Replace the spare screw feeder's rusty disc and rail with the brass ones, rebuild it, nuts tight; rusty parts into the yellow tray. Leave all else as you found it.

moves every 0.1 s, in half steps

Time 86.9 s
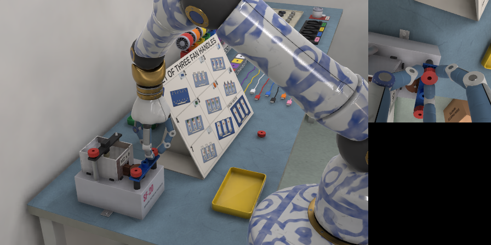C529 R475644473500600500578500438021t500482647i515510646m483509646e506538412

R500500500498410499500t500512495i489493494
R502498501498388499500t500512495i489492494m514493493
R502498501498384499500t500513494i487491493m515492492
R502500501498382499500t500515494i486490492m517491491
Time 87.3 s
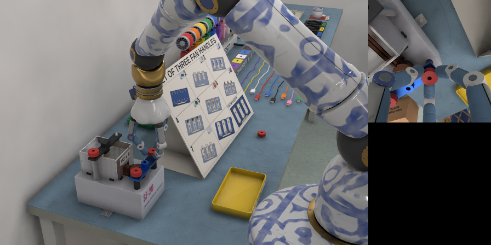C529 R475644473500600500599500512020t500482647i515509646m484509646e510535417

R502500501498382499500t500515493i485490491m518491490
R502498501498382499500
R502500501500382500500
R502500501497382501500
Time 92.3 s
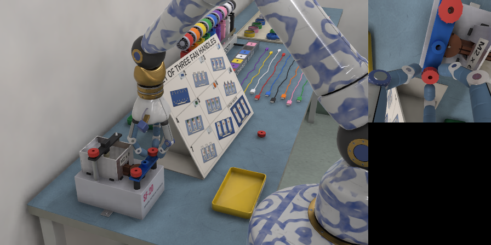C529 R476644473500600500422500562030t500477647i520511646m480512646e524530434

R500500500502620501500
R502500501502620501500
R500500500502622501500
R498500499500622500500
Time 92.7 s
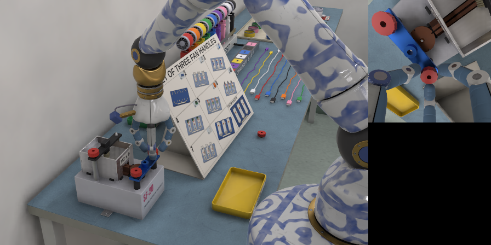C529 R475644473500600500508500600030t500477647i520511646m480512646e519530428

R501500498500620500500
R502498501502620501500
R500498500502620501500
R500500500502622501500
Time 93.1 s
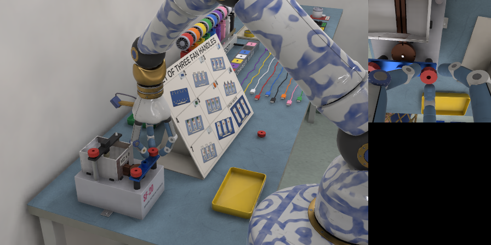C529 R475644473500600500581500558030t500477647i520511646m480512646e514532422

R500500500502622501500
R500500500503622499500
R500500500502620501500
R498500499502612501500
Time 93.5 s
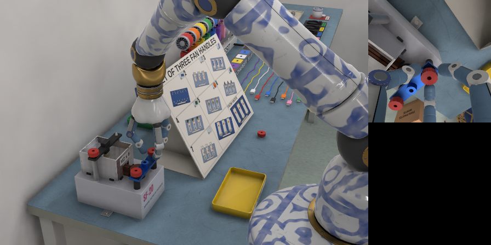C529 R475644473500600500597500475030t500477647i520511646m480512646e509535416

R500498500500572500500
R500498500500528500500
hold
hold
Rt500503500i498499500m502499500
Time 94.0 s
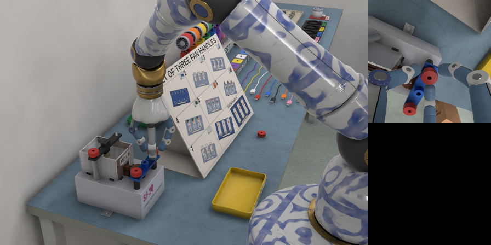C529 R475644473500600500589500455030t500477647i520511646m480512646e508536414

Rt500505500i496498500m504498500
R501500498t500505500
Rt500505500i496498500m504498500
R500500500t500501500i496498500m499500500
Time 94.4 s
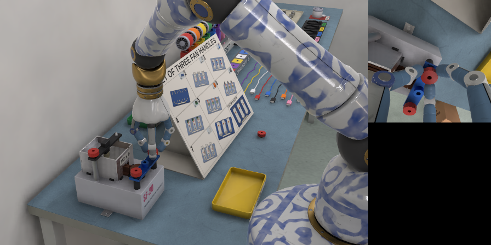C529 R475644473500600500589500455023t500481648i517510647m483510647e508536414

R500500500500492500500t500506497i494497497m506497497
R500502500498452499500t500511494i488493493m513493493
R500502500498410499500t500513493i486491491m516491491
R502500501498388499500t500511495i488492493m513493493
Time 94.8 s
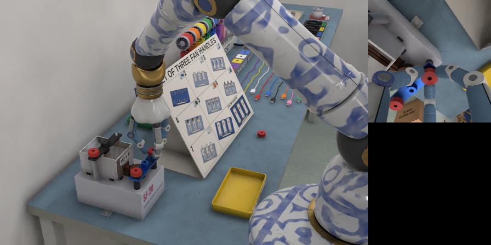C529 R475644473500600500600500496020t500483646i515509646m484510646e509535416

R503498499500384500500t500511495i487491493m514492493
R503498499500382500500t500513494i486491492m516491492
R503500499498382499500t500514493i485491491
R502500501498382499500i484491491
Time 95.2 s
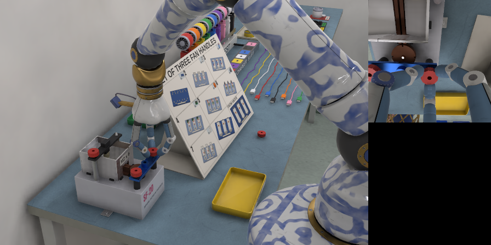C529 R475644473500600500569500572020t500482646i516508646m484509646e514532422

R502500501498382499500
R502500501498382499500
R502500501498382499500
R502500501498382499500
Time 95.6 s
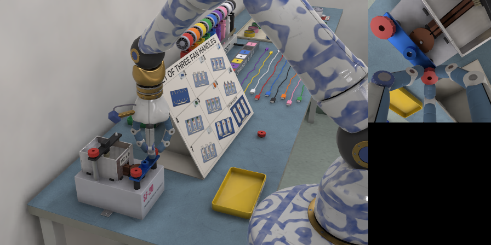C529 R475644473500600500492500600020t500482646i516509646m484510646e519531428

R502500501498382499500
R502500501498382499500
R502500501498382499500
R502500501498382499500
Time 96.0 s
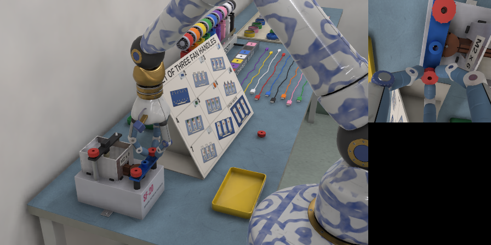C529 R475644473500600500420500559020t500483646i516509646m484510646e524530433

R502500501500382500500
R502500501499382502500m515490492
R502500501498382499500
R501500503498382499500
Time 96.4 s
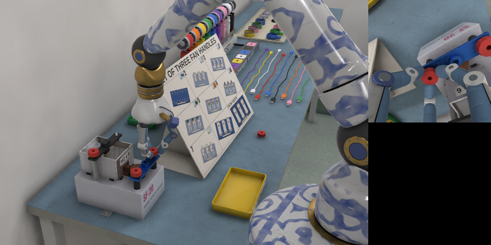C529 R476644473500600500401500489020t500483646i515509646m484510646e528530439

R500500500498382499500
R500500500500382500500
R500500500500382500500
R500500500500382500500
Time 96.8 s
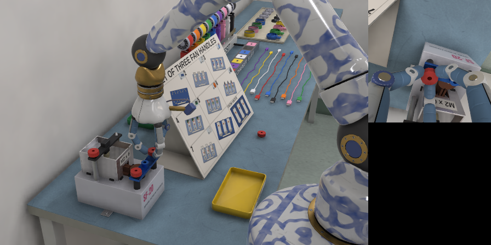C529 R476644473500600500451500413020t500483646i515509646m484509646e533531445

R500500500498382499500
R500500500498382499500
R500500500500382500500
R500500500499382502500
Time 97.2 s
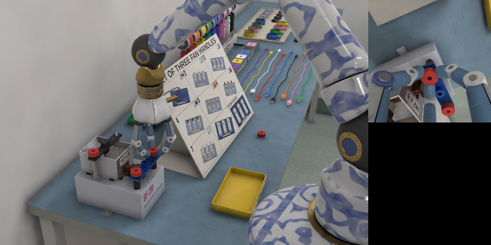C529 R476644473500600500534500406020t500483646i515509646m484509646e537534451

R500500500500382500500e519512524
R501500498500382500500
R501500498500390500500t500513494m516489491
R502498501500430500500e522518527
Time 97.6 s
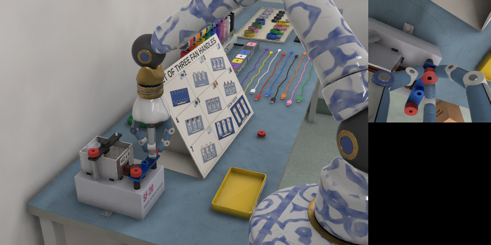C529 R476643473500600500591500458020t500482646i515509646m484509646e541537456

R500496500500472500500
R500496500
hold
hold
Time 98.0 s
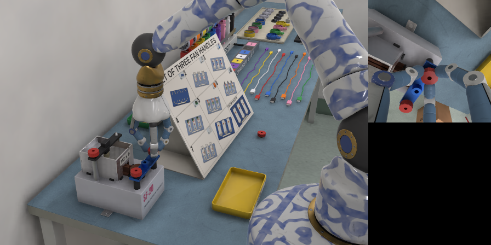C529 R476643473500600500593500463020t500482646i515509646m484509646e543538458

R500478500500510500500t500512495i485492492m514491492
R502452501500522500500t500511495i487493493m512492493
R507430504500538500500t500509496i489494494m511493494
R517424511499550502500t500509497i490495495m509493495
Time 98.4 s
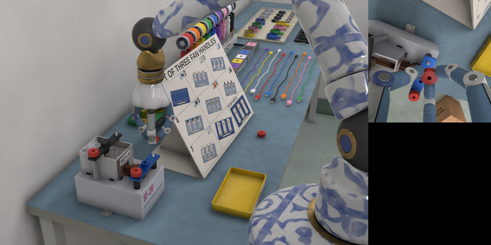C529 R477633474500600501584500446020t500482646i515509646m484509646e545533455

R535438523500554500500t500508497i491495496m509494496
R555458537498554499500m508494496
R577480551498560499500t500508497i492496496
R590494560500566500500t500507497m508495496
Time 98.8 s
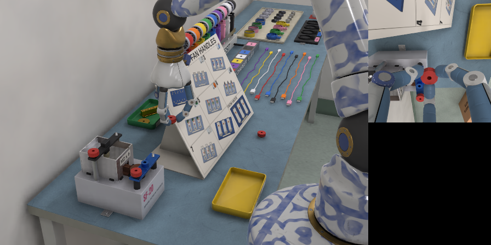C529 R489625482500600500554500416021t500482647i516509646m484509646e553526450

R598500562500570500500m507495496
R597500564500572500500i493496496
R597500564499572497500
R597500564499572497500
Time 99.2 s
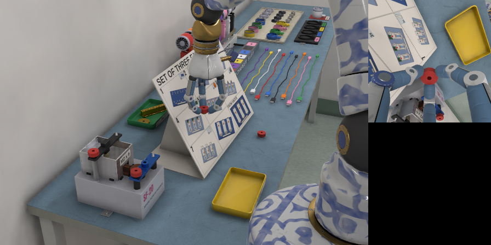C529 R510625496500600500506500400021t500482647i516509646m483509646e561523448

R597500564501572498500i493496497
R600500563501572498500m507495497
R600500563500570500500
R599500565500570500500
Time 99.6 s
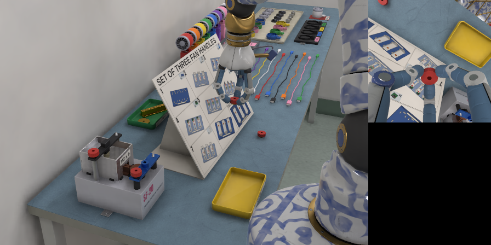C529 R530625509499600500455499411021t500482647i516509646m483509646e567523449

R597500564501572498500
R597500564501572498500
R597500561501570498500e529520522
R593504559501568498500
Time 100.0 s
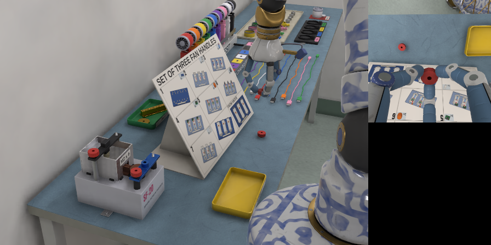C529 R550625522500600500417500445021t500482647i516509646m483509646e573526453

R579516552501562498500
R561534539501554498500
R537562524501554498500
R518586512503558499500
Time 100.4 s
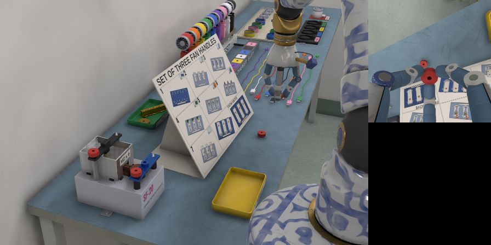C529 R561635530500600499401500483021t500482647i516509646m483509646e575533459

R505604503503564499500
R501612498500568500500
R499614497500570500500
R501610498503568499500
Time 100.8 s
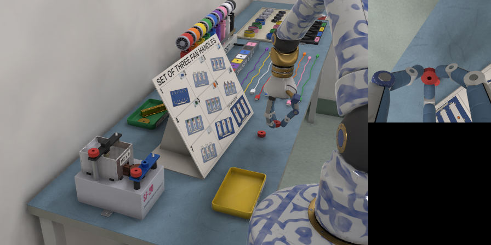C529 R562658530500600499405500532021t500482647i516509646m483509646e571543467

R498592499503558499500
R498570499503544499500
R501546498500524500500
R501528498500510500500
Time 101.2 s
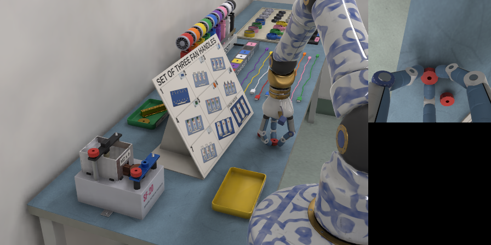C529 R562672530500600500417500556021t500482647i516509646m483509646e568552473

R500512500
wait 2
R500500500t500503499i497498499m504498499
Rt500501500i499500500m501500500
Rt500499500i501500500m499500500
R500498500t500498500i501501500m498501500
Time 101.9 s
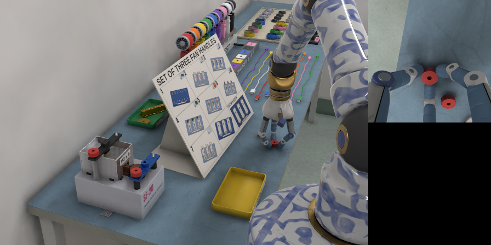C529 R562672530500600500418500557024t500481647i517510646m482510647e568552473

R500484500t500498500i502501500
R500468500500502500500t500497500i503502500m497501500
R500446500500520500500t500496500
R500430500500538500500m498501500
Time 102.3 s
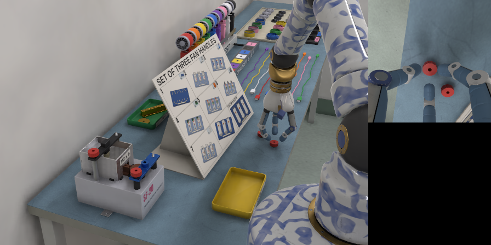C529 R562666530500600500421500561029t500477647i519511646m480511647e567548471

R496416498500552500500i502501500
R494410494500560500500
R486414488500560500500
R475424482500556500500
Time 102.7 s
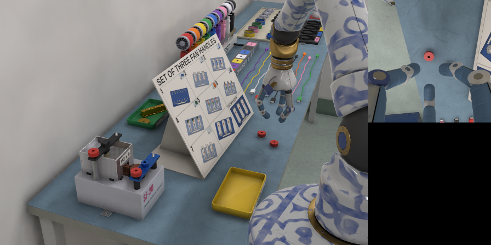C529 R560647528500600501455499589033t500476647i521512646m479512647e563538463

R463438471498552499500
R454450464498550499500
R444464456500554500500
R436476450500558500500
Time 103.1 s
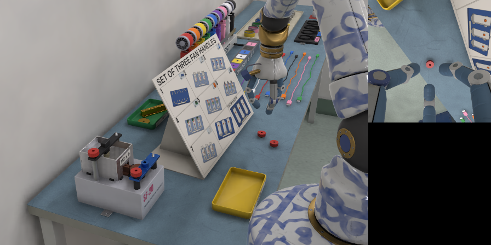C529 R550637520500600501492499600033t500476647i521512646m479512647e556529454

R424488439500564500500
R414496431500570500500
R410498427500576500500
R410498427500578500500
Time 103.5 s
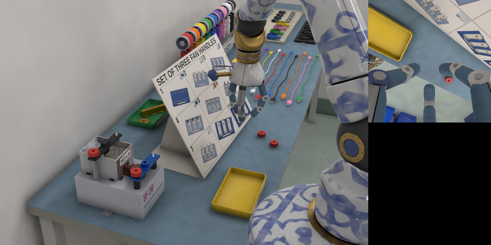C529 R532636505500600500542500591033t500476647i521512646m479512647e546524444

R409500428500578500500
R409500428500576500500
R408500426500576500500
R408498426502578501500
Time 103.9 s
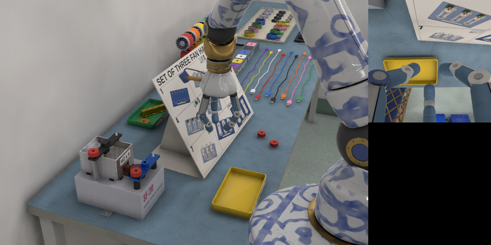C529 R513636490501600500583499555033t500476647i521512646m479512647e535522433

R410498427502578501500
R409500428499576502500
R409500428499576502500
R407500427502578501500
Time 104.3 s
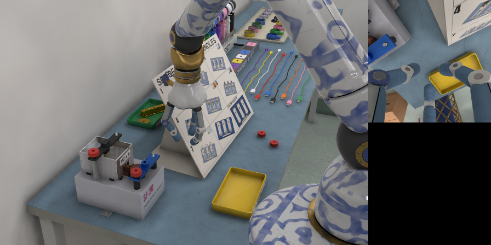C529 R494636475500600500600500503033t500476647i521512646m479512647e526523421

R408500426502578501500
R408502426501576503500
R412504428499576502500e461520450
R416508432500574500500
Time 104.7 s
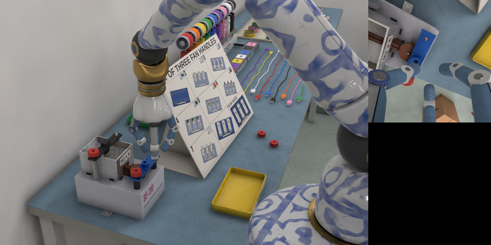C529 R475637459500600500587500450033t500476647i521512646m479512647e517526409

R434514446500562500500e457532450
R453518461501544503500e459536450
R475514480501524503500
hold
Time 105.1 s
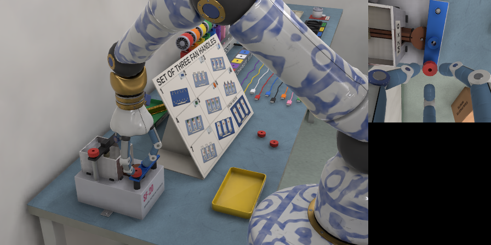C529 R467640452500600500570500429033t500476647i521512646m479512647e509532399

R499500502500502500500
hold
hold
R504510500
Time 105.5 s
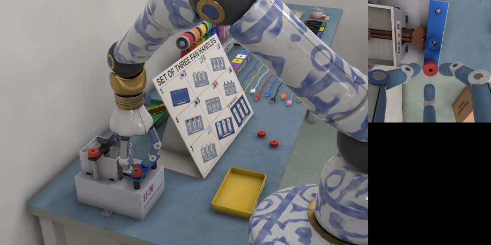C529 R467640452500600500570500428033t500475647i521512646m479512647e509533399

R504520500e488512496
R503526499e484518491
R501524498e484518491
hold
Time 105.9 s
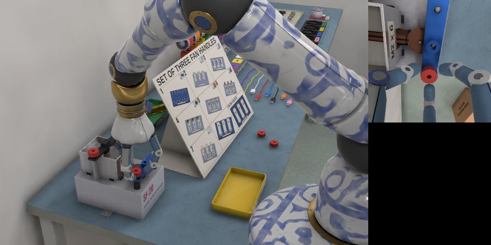C529 R467645452500600500570500428033t500476647i521512646m479512647e506536398

R500504500
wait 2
Rt500504499i498499500m502499500
R502498501t500506499i497498500m504498500
R502498501500498500500i497498500m504498500
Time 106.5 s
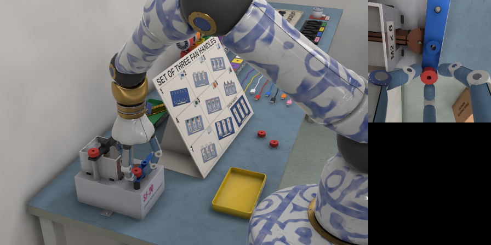C529 R467645452500600500570500428027t500479646i519511646m481511647e506536398

Rt500505500i496498500m504498500
R500500500t500499500i496498500m504498500
R500500500500492500500m505498500
R502500501498452499500t500501499i501500500m501499499
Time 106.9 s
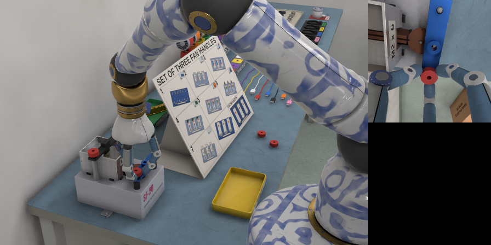C529 R467645452500600500574500433024t500479647i517510647m484509647e506536399

R502500501498408499500t500509497i493496496m508495495
R501500503498382499500t500515494i486492492m515492491
R500500500498376499500t500518492i480489488m522489487
R500500500498376499500i482489489m521490488
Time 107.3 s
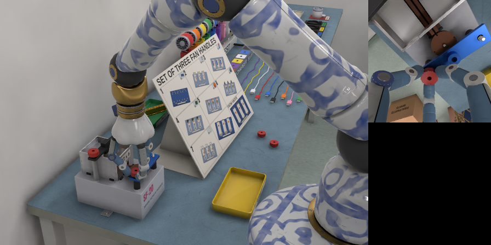C529 R467645452500600500600500510020t500482646i515509645m485508646e509533405

R503498499498376499500
R502498501500376500500
R502500501498378499500
R503500499498378499500
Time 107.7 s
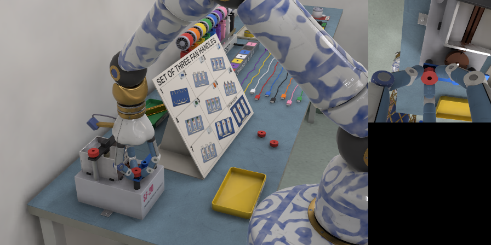C529 R467645452500600500556500583020t500482646i515509645m485508646e513530412

R503500499498376499500
R503500499498376499500
R502500501498376499500
R502500501498376499500
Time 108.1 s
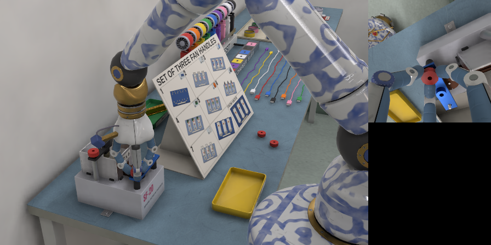C529 R467645453500600500470500595019t500482646i516509645m485509646e517528419

R503500499498376499500
R501500498498378499500i481490490
R501500498498378499500
R500500500498376499500t500515493i481489489m519489489
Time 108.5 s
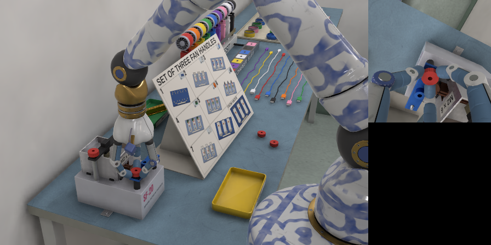C529 R467645453500600500407500537020t500483646i515510646m485509646e521528426

R501500498498376499500
R501500498500376500500
R501500498500376500500
R501500498498378499500
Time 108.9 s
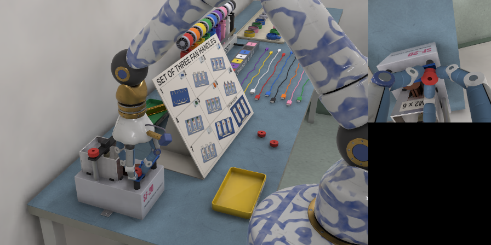C529 R467645453500600500413500451020t500483646i514510645m484509646e525528432

R503500499498378499500m521491488
R503500499500376500500
R501500498500376500500
R501500498498376499500
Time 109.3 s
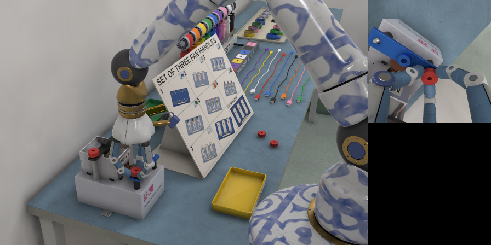C529 R467645453500600500483500401020t500483646i515510645m484509646e528530439

R501500498498376499500
R503500499500376500500
R503500499500378500500
R503500499500378500500
